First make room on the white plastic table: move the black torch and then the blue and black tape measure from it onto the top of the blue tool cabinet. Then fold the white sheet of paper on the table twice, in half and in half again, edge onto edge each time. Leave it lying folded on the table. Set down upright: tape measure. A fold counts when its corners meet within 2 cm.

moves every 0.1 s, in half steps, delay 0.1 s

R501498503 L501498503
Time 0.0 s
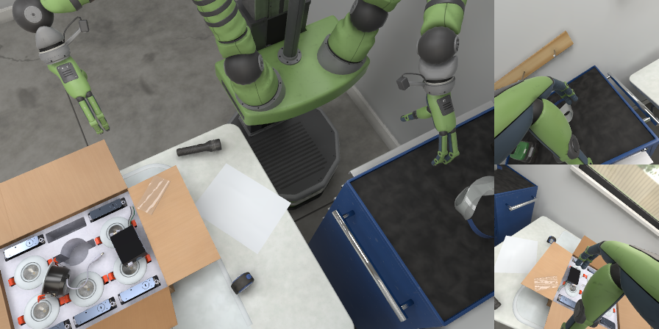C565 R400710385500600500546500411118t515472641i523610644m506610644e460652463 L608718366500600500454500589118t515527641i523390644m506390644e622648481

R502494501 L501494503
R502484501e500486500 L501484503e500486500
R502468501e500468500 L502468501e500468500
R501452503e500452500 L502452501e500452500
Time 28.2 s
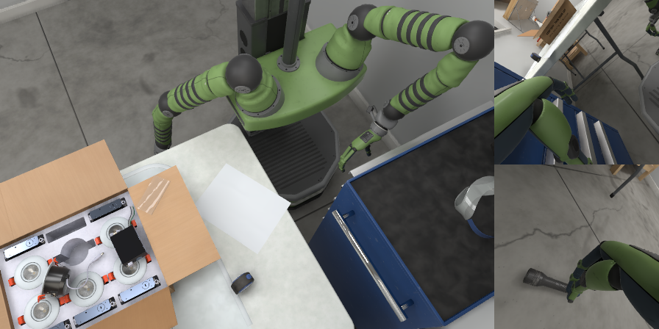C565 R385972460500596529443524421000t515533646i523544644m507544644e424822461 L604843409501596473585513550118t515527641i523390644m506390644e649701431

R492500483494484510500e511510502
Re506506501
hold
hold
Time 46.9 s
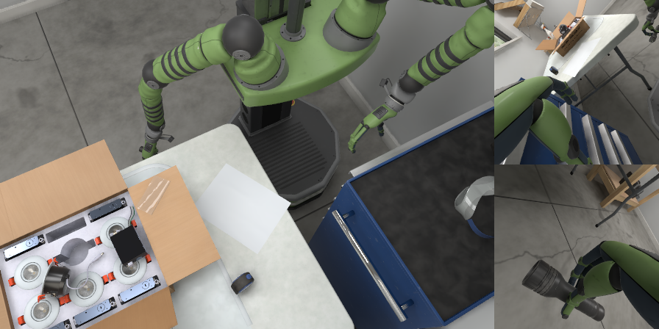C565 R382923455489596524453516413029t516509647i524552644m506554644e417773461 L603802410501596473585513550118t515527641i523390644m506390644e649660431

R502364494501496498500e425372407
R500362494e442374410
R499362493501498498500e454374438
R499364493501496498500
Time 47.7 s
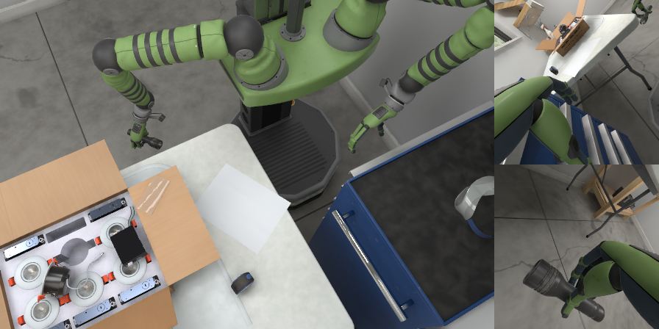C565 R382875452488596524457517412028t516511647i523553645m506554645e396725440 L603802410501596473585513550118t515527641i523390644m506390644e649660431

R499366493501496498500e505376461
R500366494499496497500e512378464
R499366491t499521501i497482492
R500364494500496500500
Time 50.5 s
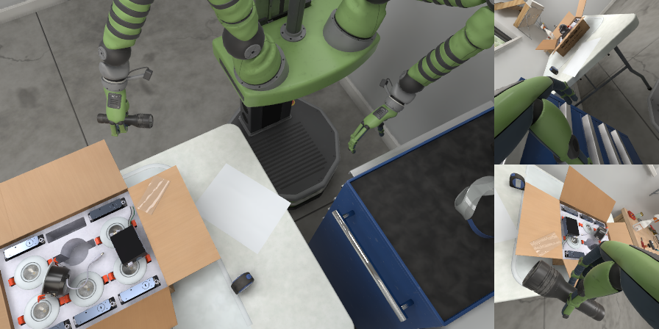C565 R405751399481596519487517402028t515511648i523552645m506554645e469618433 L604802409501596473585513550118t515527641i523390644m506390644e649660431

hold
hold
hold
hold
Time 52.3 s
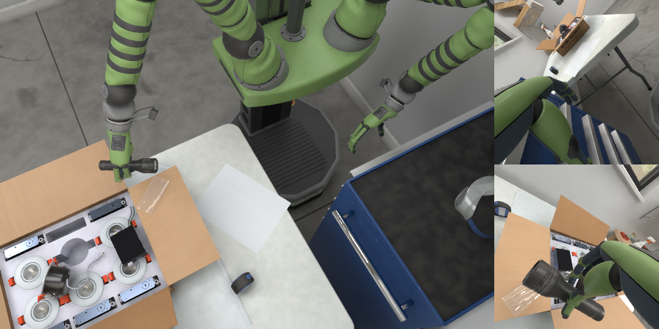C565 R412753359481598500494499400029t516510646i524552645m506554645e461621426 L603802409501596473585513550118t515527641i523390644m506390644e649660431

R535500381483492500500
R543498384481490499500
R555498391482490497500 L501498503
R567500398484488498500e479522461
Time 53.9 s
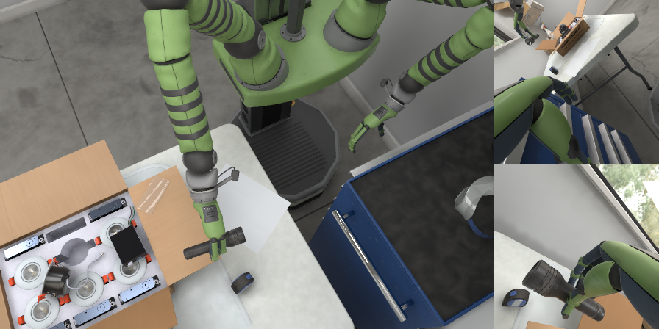C565 R476753305492595469526472408029t516510646i524552645m506554645e459631401 L604802409501596473585513550118t515527641i523390644m506390644e649660431

R629494481496482498500
R629494485497484497500
R629496490496484498500
R631496497496484498500
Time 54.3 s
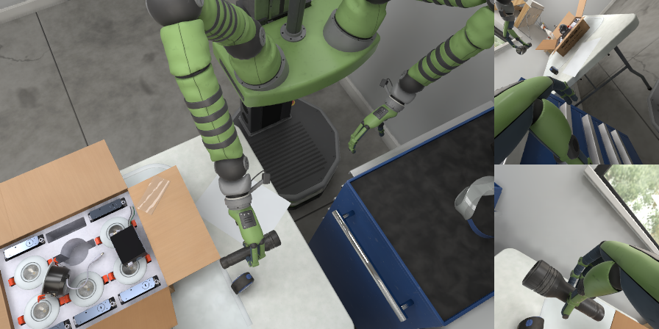C565 R503753301497594466537469412029t516510646i524552645m506554645e464633394 L604802409501596473585513550118t515527641i523390644m506390644e649660431

R630496505498482499500e538512464
R630494514500484500500e541510469
R627494523499484502500
R627494532501486503500
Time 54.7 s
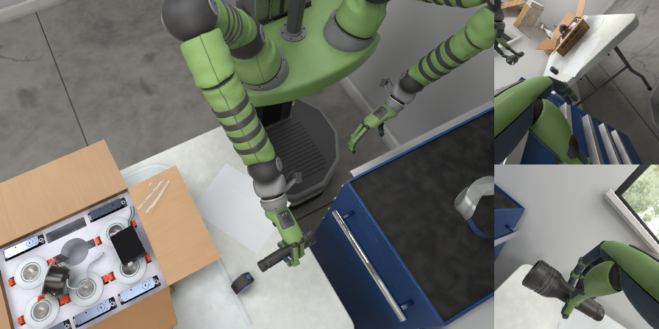C565 R524753301500594465545469416029t516510646i524552645m506554645e472635388 L604802409501596473585513550118t515527641i523390644m506390644e649660431

R624496539501486503500
R623496548503486503500
R618496554505486504500
R617496562505488504500
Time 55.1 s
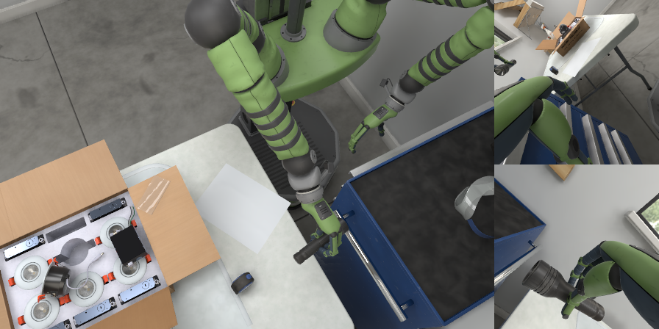C565 R549753308501594466554471421029t516510646i524552645m506554645e482635384 L604802409501596473585513550118t515527641i523390644m506390644e649660431

R613496567507488505500
R611496573507490505500
R609496572506490507500e570498503
R610496575506490507500e570502503
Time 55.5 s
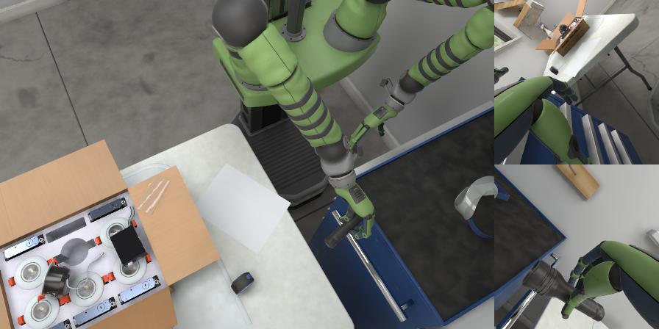C565 R568753319500595469559475423029t516510646i524552645m506554645e495634384 L604802409501596473585513550118t515527641i523390644m506390644e649660431

R610498575506488507500
R611496573507488505500
R608496574507490505500
R609496572507490505500
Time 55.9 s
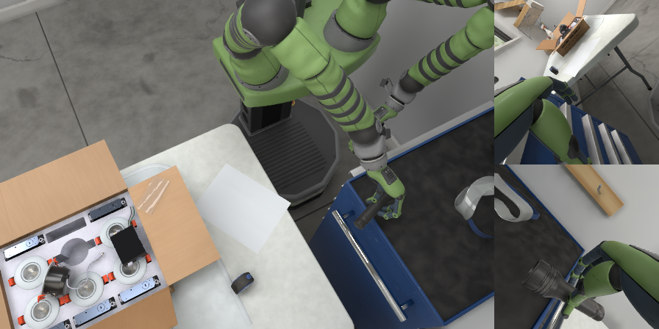C565 R590753334498596473566481427029t516510646i524552645m506554645e508634385 L604802409501596473585513550118t515527641i523390644m506390644e649660431

R608496574506490507500
R609498572506490507500
R608496574507490505500e576518514
R608496574507488505500e573522510
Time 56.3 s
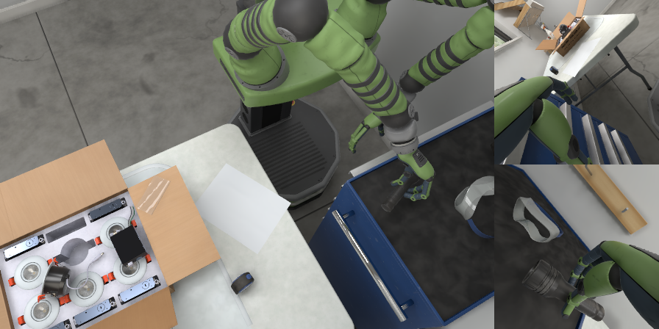C565 R610753347495597477571487431029t516510646i524552645m506554645e523635389 L604802409501596473585513550118t515527641i523390644m506390644e649660431

R608496574507488505500e573526512
R605502571507490505500
R590526560505492504500
R569552547503494503500
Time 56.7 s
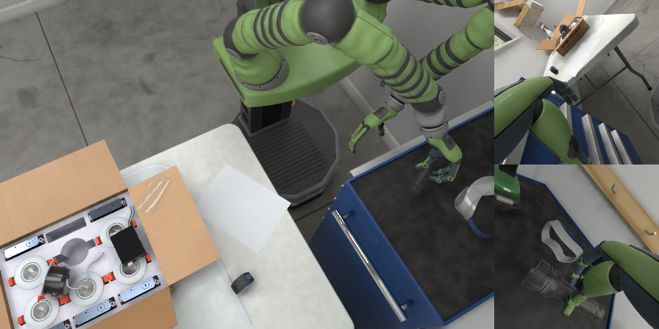C565 R630753360493598481576493435029t516510646i524552645m506554645e536640392 L604802410501596473585513550118t515527641i523390644m506390644e649660431

R538568528i495483492
R514564512
R499550502501498498500
R497536501
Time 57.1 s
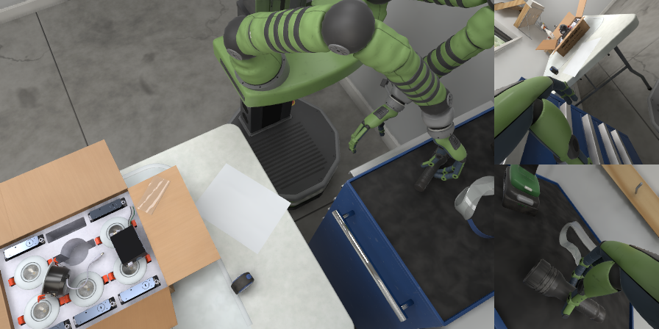C565 R637765365492598482577494437029t516510646i522553645m506554645e548647392 L604802410501596473585513550118t515527641i523390644m506390644e649660431

R497518501
R497506501
hold
hold
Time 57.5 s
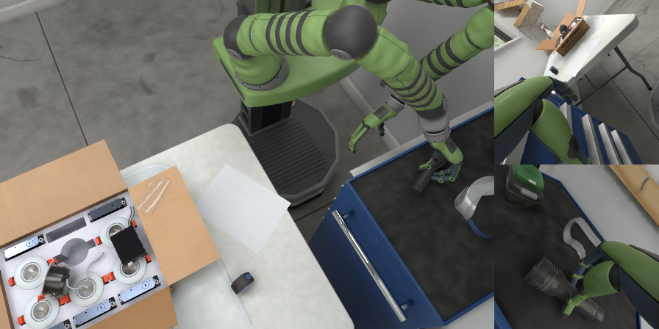C565 R637769365493598482578494437029t516510646i521553645m505554645e550650390 L604802410501596473585513550118t515527641i523390644m506390644e649660431

hold
hold
R496498498t499522502i498483492m500489495
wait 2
R496498500
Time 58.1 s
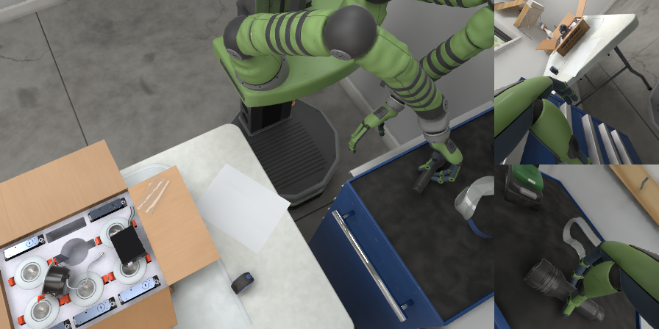C565 R637769364493598482578494437028t515510647i522553645m506554645e549650390 L604802410501596473585513550118t515527641i523390644m506390644e649660431

hold
hold
Rt500516501i499487495m500492496
Rt500505500i500496498m500497498
Rt500499500i500501500m500501500
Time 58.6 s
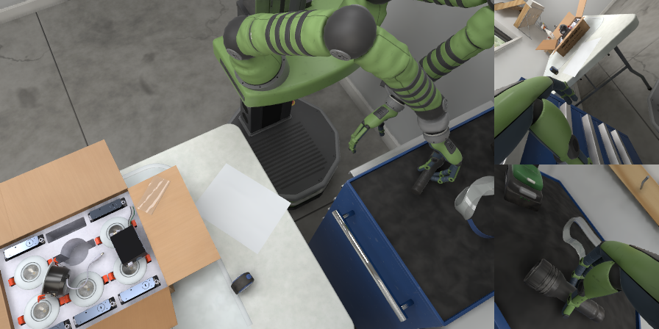C565 R637769364493598482578494437028t515511647i522553645m506554645e549650390 L604802410501596473585513550118t515527641i523390644m506390644e649660431

Rt500499500i499501500m500501500
R499500502t500499501i499502500m500501500
Rt500499500i499502500m500502500
Rt500495499i500507499m500507499
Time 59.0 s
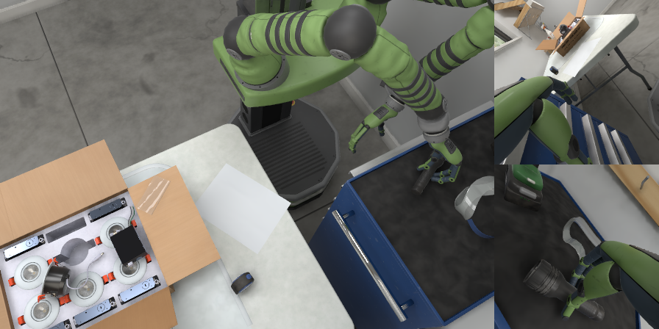C565 R637769364493598482578494437033t515508647i522555645m506556645e549650390 L604802410501596473585513550118t515527641i523390644m506390644e649660431

R497498501t500488497i500516499m500515498
Rt500490498i501519499m500514499
Rt500495499m500512500
Rt500501500i501505500
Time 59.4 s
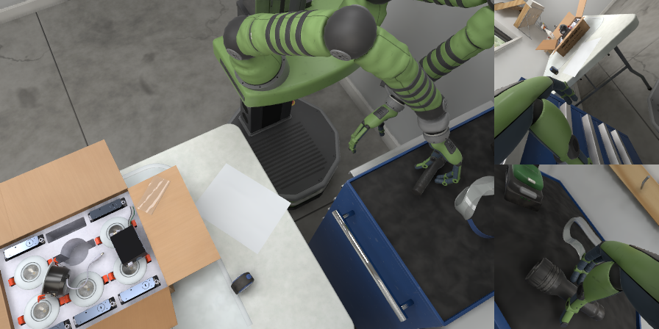C565 R637769364493598482578494437058t515498645i522571644m506570644e549650390 L604802410501596473585513550118t515527641i523390644m506390644e649660431

Rt500503500
Rt500504500
Rt500504501
Rt500504501
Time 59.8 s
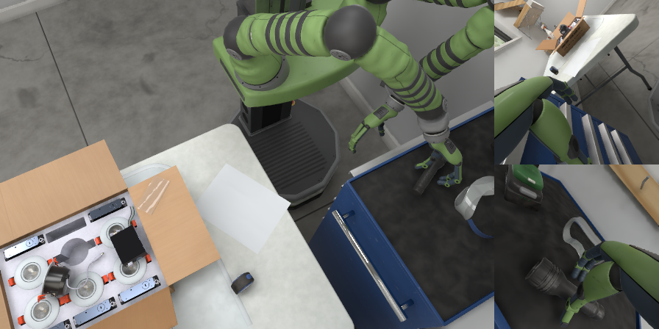C565 R637769364493598482578494437061t515500645i523576644m506576644e549650390 L604802410501596473585513550118t515527641i523390644m506390644e649660431

Rt500504501
R497494501t500498500i500505500m500505500
R497474501t500492498i500511500m500511500
R497448501t500490498i500511500m500511500
R490416498500502500500
